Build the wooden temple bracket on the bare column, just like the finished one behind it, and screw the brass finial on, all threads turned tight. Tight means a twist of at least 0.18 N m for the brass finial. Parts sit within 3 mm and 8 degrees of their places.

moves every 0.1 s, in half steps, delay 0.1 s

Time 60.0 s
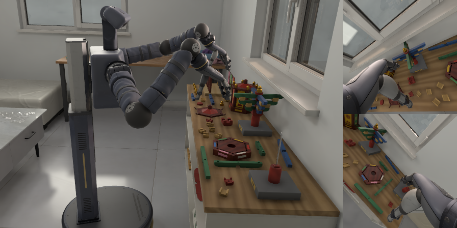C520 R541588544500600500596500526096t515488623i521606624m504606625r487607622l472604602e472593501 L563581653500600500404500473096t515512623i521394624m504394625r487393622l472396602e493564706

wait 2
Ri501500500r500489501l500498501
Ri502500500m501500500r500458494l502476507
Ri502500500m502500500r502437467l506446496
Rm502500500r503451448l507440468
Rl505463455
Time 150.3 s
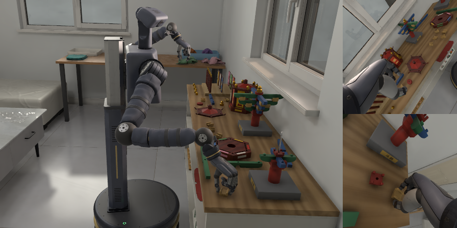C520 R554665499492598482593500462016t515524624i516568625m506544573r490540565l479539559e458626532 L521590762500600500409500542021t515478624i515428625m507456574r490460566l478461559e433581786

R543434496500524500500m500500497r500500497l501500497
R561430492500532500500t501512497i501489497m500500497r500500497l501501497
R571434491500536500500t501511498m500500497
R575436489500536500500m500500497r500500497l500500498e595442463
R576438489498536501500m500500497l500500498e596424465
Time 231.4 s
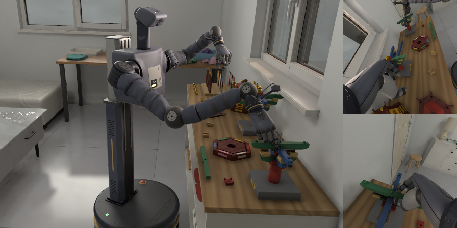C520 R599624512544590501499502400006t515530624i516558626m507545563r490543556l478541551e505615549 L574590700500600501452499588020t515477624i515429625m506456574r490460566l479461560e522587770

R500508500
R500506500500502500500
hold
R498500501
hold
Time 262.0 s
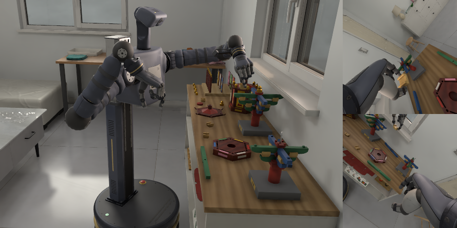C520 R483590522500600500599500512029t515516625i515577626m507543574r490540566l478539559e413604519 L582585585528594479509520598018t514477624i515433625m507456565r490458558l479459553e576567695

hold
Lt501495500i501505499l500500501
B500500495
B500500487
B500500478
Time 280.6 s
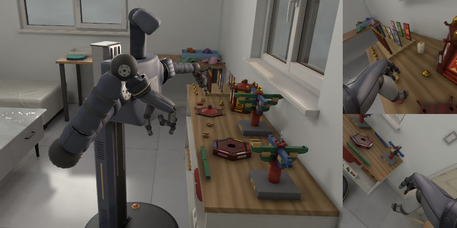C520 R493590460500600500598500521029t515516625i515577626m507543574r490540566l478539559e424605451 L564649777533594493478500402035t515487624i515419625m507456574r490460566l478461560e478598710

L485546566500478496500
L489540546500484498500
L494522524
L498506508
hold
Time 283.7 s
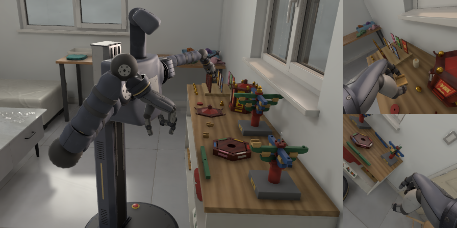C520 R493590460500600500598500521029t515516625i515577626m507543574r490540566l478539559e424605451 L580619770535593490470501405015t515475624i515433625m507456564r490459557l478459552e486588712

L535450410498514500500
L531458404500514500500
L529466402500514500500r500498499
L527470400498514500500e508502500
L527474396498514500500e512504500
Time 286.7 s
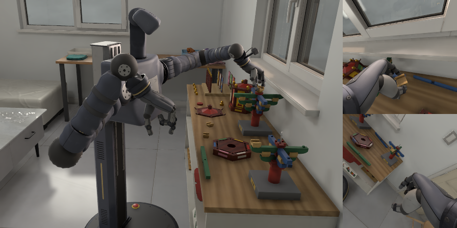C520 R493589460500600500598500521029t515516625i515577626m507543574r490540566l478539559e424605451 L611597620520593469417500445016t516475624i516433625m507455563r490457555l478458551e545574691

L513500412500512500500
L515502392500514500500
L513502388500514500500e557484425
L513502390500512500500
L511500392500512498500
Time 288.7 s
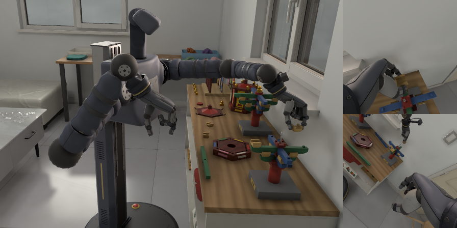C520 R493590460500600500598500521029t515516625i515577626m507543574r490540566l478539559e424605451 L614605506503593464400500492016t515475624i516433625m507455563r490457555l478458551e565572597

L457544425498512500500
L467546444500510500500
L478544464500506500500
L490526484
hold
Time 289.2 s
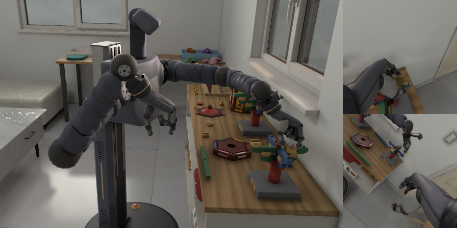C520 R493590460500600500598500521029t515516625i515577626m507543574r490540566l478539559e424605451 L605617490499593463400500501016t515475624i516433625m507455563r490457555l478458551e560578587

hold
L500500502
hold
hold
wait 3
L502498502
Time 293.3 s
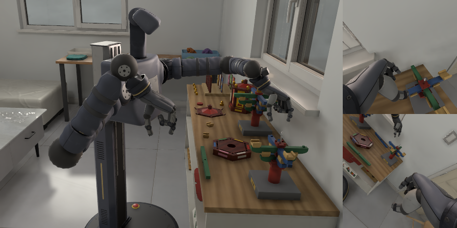C520 R493590460500600500598500521029t515516625i515577626m507543574r490540566l478539559e424605451 L607604538502592462400501499035t515488625i516419625m506456574r490460566l478461560e572573636

L483514608e485510606
L477520606e477508604
L473522604
L471526602
L471530602502502500500
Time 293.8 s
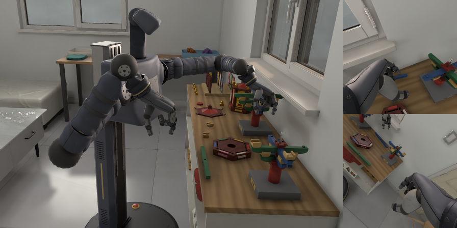C520 R493590460500600500598500521029t515516625i515577626m507543574r490540566l478539559e424605451 L601609567502592462400501499035t515488625i516419625m506456574r490460566l478461560e565577665

L471532600508510498500
L469532596516520496500
L465534594518524494500
L463536594518526494500
L463538594518526492500
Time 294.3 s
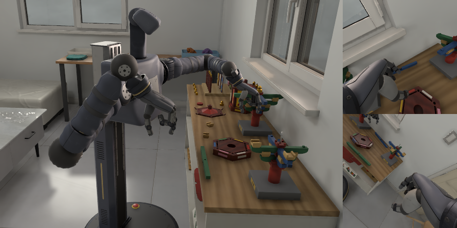C520 R493590460500600500598500521029t515516625i515577626m507543574r490540566l478539559e424605451 L592619594500596474401505516035t515488625i516419625m506456574r490460566l478461560e547580690

L463538592518526490500
L461540592518526490500
L459540591518526490500
L459540591516526488500
L459542591516526488500e383492547
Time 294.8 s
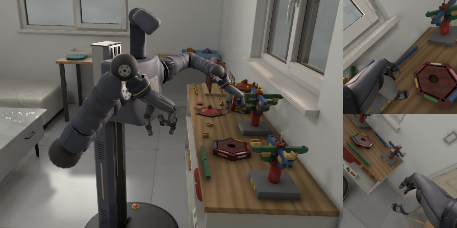C520 R493590460500600500598500521029t515516625i515577626m507543574r490540566l478539559e424605451 L581630620506599489409510541035t515488625i516419625m506456574r490460566l478461560e519579707

L459544592514526486500e378490532
L461542590512526484500
L459544590514526484500
L459546589512526486500
L463542582510524486500
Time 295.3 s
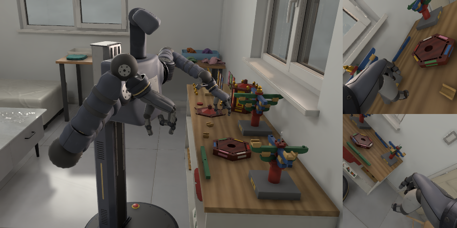C520 R493590460500600500598500521029t515516625i515577626m507543574r490540566l478539559e424605451 L570642645519598499424515563035t515488625i516419625m506456574r490460566l478461560e488572712

L467540574508522486500e462432488
L475532560508518488500e504416482
L485522542506510492500e544406479
L492514524504508494500
L494514520502506494500
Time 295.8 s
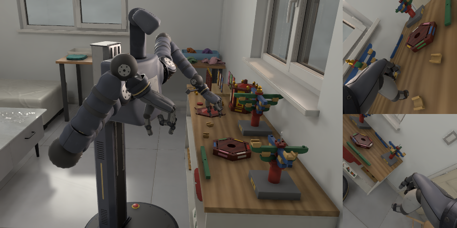C520 R493590460500600500598500521029t515516625i515577626m507543574r490540566l478539559e424605451 L565650659528596502435518574035t515488625i516419625m506456574r490460566l478461560e490551707

L490514520500506496500
L490512520502506498500
L492512520502506496500
L492512520502506496500
L488518522502506496500
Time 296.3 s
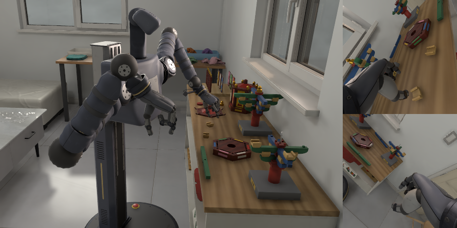C520 R493590460500600500598500521029t515516625i515577626m507543574r490540566l478539559e424605451 L562653665532595501440519578035t515488625i516419625m506456574r490460566l478461560e496545705

L486528530502508496500
L486532530502508494500
L492522518
hold
hold
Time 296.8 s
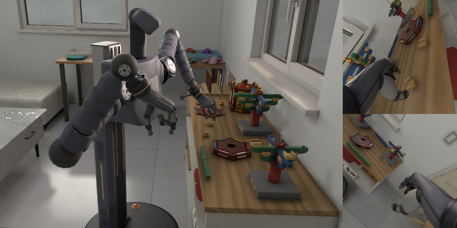C520 R493590460500600500598500521029t515516625i515577626m507543574r490540566l478539559e424605451 L560659670535594501445520581036t515488625i516419625m506456574r490460566l478461560e499548706

hold
hold
hold
L502514498t499495500i499505500
L506530496500502500500
L506536498t500495500i500505500
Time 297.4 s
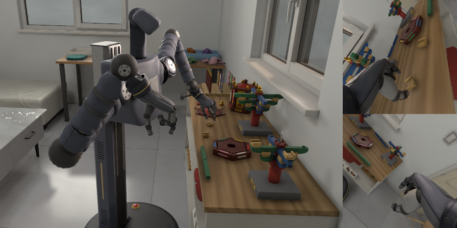C520 R493590460500600500598500521029t515516625i515577626m507543574r490540566l478539559e424605451 L560661670535594501445520581032t515486625i515422625m506456574r490460566l478461560e500551707

L502534500t500496500i500505500
L500526500t500496500i500505500
L500516498t500496500i500505500
Lt500496500i500505500
Lt501496500i500506500
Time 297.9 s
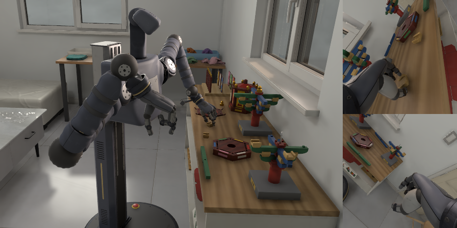C520 R493590460500600500598500521029t515516625i515577626m507543574r490540566l478539559e424605451 L561667669535594501445520581023t514480624i515429626m506456574r490460566l478461560e503556708

Lt501495500i500506500
Lt501495500i500506500
Lt501498499i500503499
L502500498t502494499i501507498m500500499r500500499l501500499
L508482484500502500500t502489498i501510497m500500497r500500497l501500497
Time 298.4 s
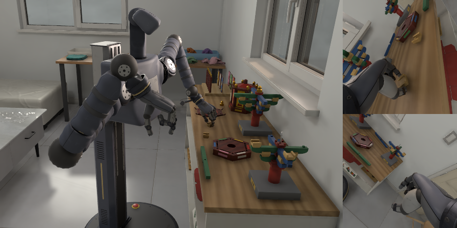C520 R493590460500600500598500521029t515516625i515577626m507543574r490540566l478539559e424605451 L561667669535594501445520581018t514478624i515434626m506456574r490460566l478461560e503556708

L516460464500504500500
L525450438500506500500t501493499i501505499m500500497r500500497l501500497
L531450422500508500500t500495499i501504499m500500497r500500497l500500497
L529464432500508500500m500500497
L521478452498506500500m500500497r500499498l500499499
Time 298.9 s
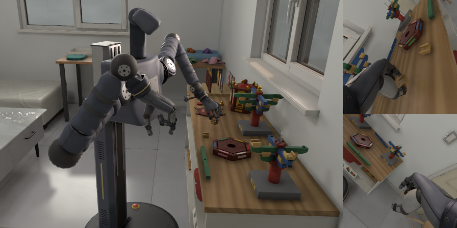C520 R493590460500600500598500521029t515516625i515577626m507543574r490540566l478539559e424605451 L567657655535594499450520584018t515478624i515434625m506456569r490460561l479461555e500556708

L516484462498504500500
L514484462500504500500e472560518
L519480452500506500500e470584520
L529474432500508500500
L537468412500510500500
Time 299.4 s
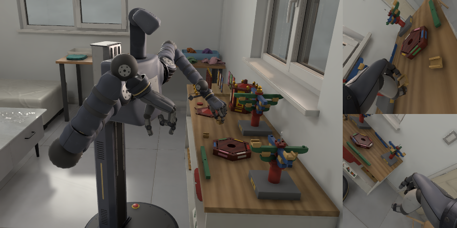C520 R493590460500600500598500521029t515516625i515577626m507543574r490540566l478539559e424605451 L572652643535594497454520586018t514478624i515434625m506456567r490459560l479460554e497572712

L543464407500510498500
L543466405500510498500
L541466405498512500500
L541468407498512500500
L541470404500510500500
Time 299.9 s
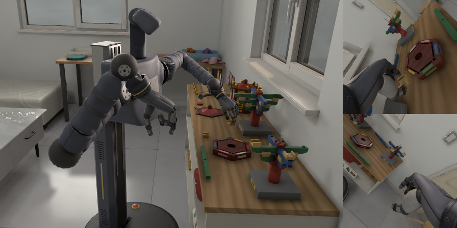C520 R493590460500600500598500521029t515516625i515577626m507543574r490540566l478539559e424605451 L583643617534594493463520591018t514478624i515434625m506456567r490459560l479460554e521581707

L541470405500510500500
L539470404500510498500
L539470404500510498500e589502437
L541470405498512500500e585492429
L541470405498512500500t500494499e577492425
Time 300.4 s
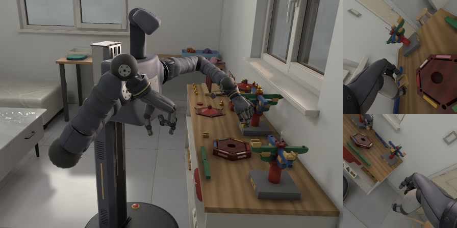C520 R493590460500600500598500521029t515516625i515577626m507543574r490540566l478539559e424605451 L594635590533594490472520594018t514478624i515434625m506456567r490459560l479460554e547582690

L539472404500510498500r500499499l500499499
L539472404500510498500
L541472405500510500500i501506499
L541472407500510500500t500492498i501507498m500500499
L541474407498512498500t500491498i501508498m500499498r500500498l500500499
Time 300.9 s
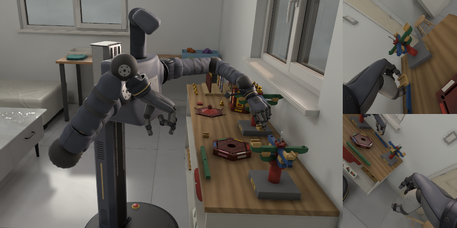C520 R493590460500600500598500521029t515516625i515577626m507543574r490540566l478539559e424605451 L606627564532594487482519596018t514478624i516434625m506456567r490458559l478459553e564580667

L541474405498512498500t501490498i501509497m500499498r499499498l500499498
Re498500500 L541474405498510500500t501489498i501510497m500499498r499499498e531488400
L541474405500510500500t501488498i501511497m500500498r500499498
L541476405500510498500
L541478405500510498500
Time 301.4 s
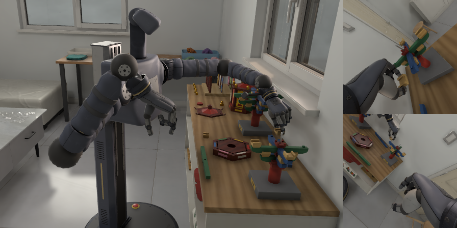C520 R493590460500600500598500521029t515516625i515577626m507543574r490540566l478539559e424605451 L617620537530594484493519598017t514477624i515435625m506455563r490457556l478458551e572579639

L541482407498510498500
L537488414498508498500
L531498432500506498500
L523504452500504498500
L512504478
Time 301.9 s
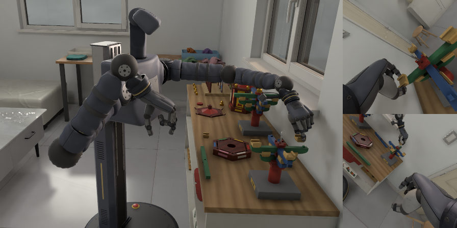C520 R493590460500600500598500521029t515516625i515577626m507543574r490540566l478539559e424605451 L626617514529594481501520598017t514477624i515435625m506455563r490457556l478458551e570581611

Lt501490498i501510498l500500499
Lt501493499i501506499
L500500502t501495499i501505499m500500501r500500501l501501501
Lm500500502r500501502l501501502
Lt500495499m500500503r500501502l501501502
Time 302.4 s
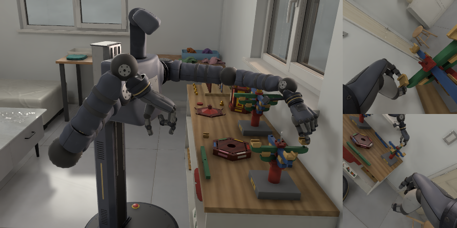C520 R493590460500600500598500521029t515516625i515577626m507543574r490540566l478539559e424605451 L627617513530594481501520598018t514477624i515434625m506455564r490457557l478459551e570581610

Lr500501502l500500502
hold
L500500500
L502502496504496500500
L502504494508494500500
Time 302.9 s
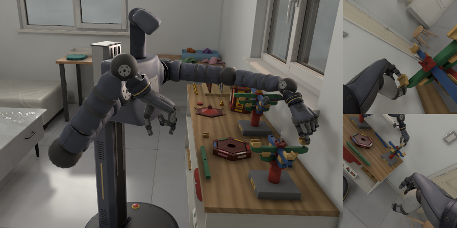C520 R493590460500600500598500521029t515516625i515577626m507543574r490540566l478539559e424605451 L628618513530594482500519598018t514478624i515434625m506455566r490458559l478459554e570581609

L500506496
L500508500
L500510502
L500510502
L500508502
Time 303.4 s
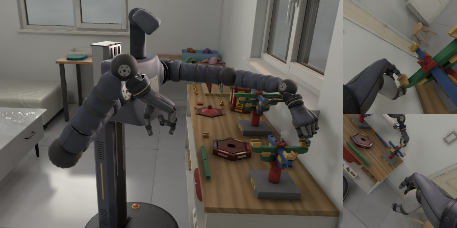C520 R493590460500600500598500521029t515516625i515577626m507543574r490540566l478539559e424605451 L628620512530594485498517599018t514478624i515434625m506455566r490458559l478459554e569581607

L500504500
L500502500
hold
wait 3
L500500500t500496499i500503499
L500502500t500499500i500501500
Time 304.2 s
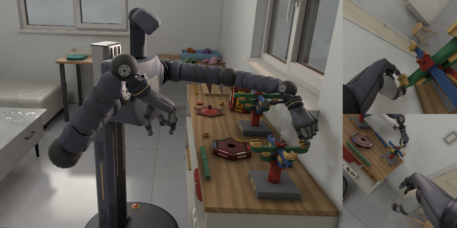C520 R493590460500600500598500521029t515516625i515577626m507543574r490540566l478539559e424605451 L628621512530594485498517599018t514478624i515434625m506455566r490458559l478459554e569582608

Lt500501500i500499500
Lt500503500i500498500
L500498500t500504500i500497500
L500492502t500505500i500493500m500500501r500500501l500500501
Re500502500 L496468508t501509500i500488500m500500502r500500502l500500502e504476514
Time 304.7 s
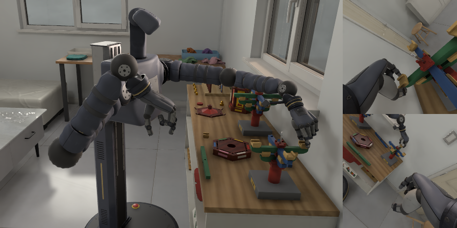C520 R493590460500600500598500521029t515516625i515577626m507543574r490540566l478539559e424605451 L628621512530594485498517599023t513481624i515431625m506455566r490458559l478459554e569582608

L488448518t501506500m500501505
L471454546i500494500m500501505r500500502l500500502
L453476573m500501505r500500502
L445500587t501500500l500500502
L441520591m500500502r500500502e501494618
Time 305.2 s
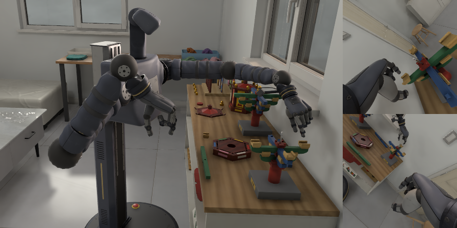C520 R493590460500600500598500521029t515516625i515577626m507543574r490540566l478539559e424605451 L620612524531594485498517599035t514488624i515419625m506457573r490458562l478459557e572576629

L441528589502502504500
L443530587504504508500r500500502l500501501
L443534587506504510500r500501502l501502502
L443534587506504510500
L443534587504504510500e471510586
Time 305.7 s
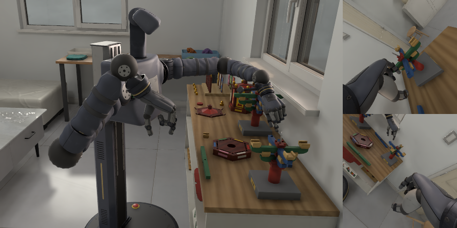C520 R493590460500600500598500521029t515516625i515577626m507543574r490540566l478539559e424605451 L604620548526596487500514599035t515488624i515419625m506457574r490459565l478461559e568578656

L445534587504504508500e465506586
L445534587506504508500
L443534587506504510500
L443534585506504510500
L445536585506504508500
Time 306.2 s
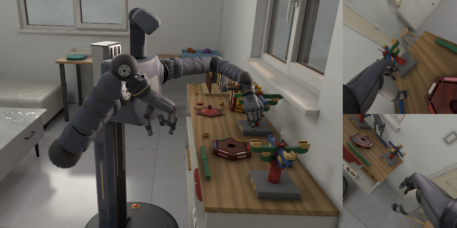C520 R493590460500600500598500521029t515516625i515577626m507543574r490540566l478539559e424605451 L588629572518598490502510599035t515488624i515419625m506457574r490459566l479461560e557580678

L445536587504504508500
L445534587504504508500
L445534585506504510500
L445536583506506510500
L445538583506504508500
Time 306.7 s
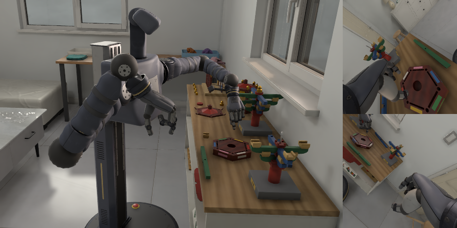C520 R493590460500600500598500521029t515516625i515577626m507543574r490540566l478539559e424605451 L573638596511599493505506600035t515488624i515419625m506457574r490459566l479461560e539582697

L447538583506504508500
L447540583506504508500
L447542583506504508500
L447542579506504508500
L453544573504504508500e436492525
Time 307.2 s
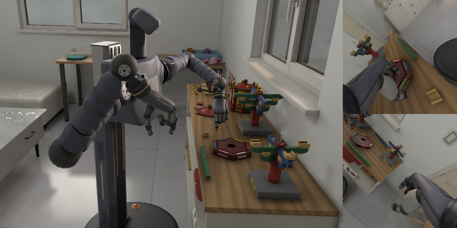C520 R493590460500600500598500521029t515516625i515577626m507543574r490540566l478539559e424605451 L558650619504600498509502600035t515488624i515419625m506457574r490459566l479461560e518580708

L463544558504502506500e454498517
L476538540
L488522520502502502500
L496508506
hold
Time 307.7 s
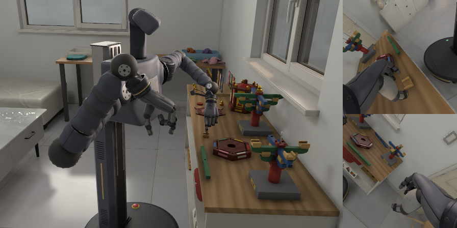C520 R493590460500600500598500521029t515516625i515577626m507543574r490540566l478539559e424605451 L550659631500600500511500599035t515488624i515419625m506457574r490459566l479461560e510579710

hold
hold
L500514500t500495500i500505500
L502530498500502500500
L502536498t500495500i500505500
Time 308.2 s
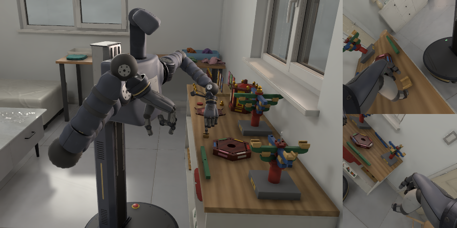C520 R493590460500600500598500521029t515516625i515577626m507543574r490540566l478539559e424605451 L550662630500600500511500599030t515484624i515423625m506457574r490459566l479461560e512579710

L500534498t500496500i500505500
L500526500t500496500i500505500
L500516500t500496500i500505500
Lt500496500i500505500
L500502500t500496500i500505500
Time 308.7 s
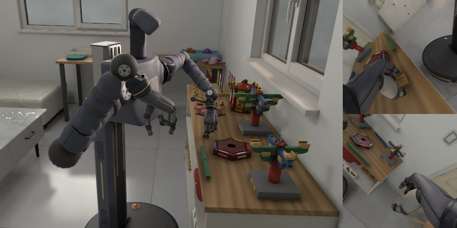C520 R493590460500600500598500521029t515516625i515577626m507543574r490540566l478539559e424605451 L550668630500600500512500599020t515478624i515430626m506457574r490459566l479461560e516580708

Lt500496500i500505500
Lt500496500i500506500
Lt500497499i500504499
L500496498t500493498i501508497m500500498r500500498l500500498
L506476488500494500500t501489497i502511496m500500497r500500497l501500497
L516454472500486500500m500500497
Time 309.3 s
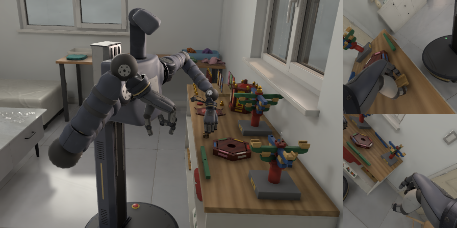C520 R493590460500600500598500521029t515516625i515577626m507543574r490540566l478539559e424605451 L550667630500600500511500599017t515477624i515434625m506456573r490459565l479461559e516580709

L527444454500476500500t501488498i501510498m500500497r500500497l501499497
L533444442500468500500m500500497r500500497
L537448434500462498500m500500497l500500498
L539454432500462500500i501511497m500500497r500500497l500500498
L539456430498462500500
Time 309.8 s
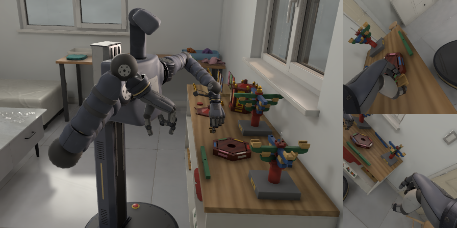C520 R493590460500600500598500521029t515516625i515577626m507543574r490540566l478539559e424605451 L559653615500600500484500599016t515476624i515433625m507456568r491460560l479460555e523581706

L541458430500462500500m500500497r499499497l500499498
L539460430500462500500
L541462429500462500500m500500497l500499498e577500451
L541462428500460500500e579492443
L541462429500460500500m500499498r500499499l500499499e577492435
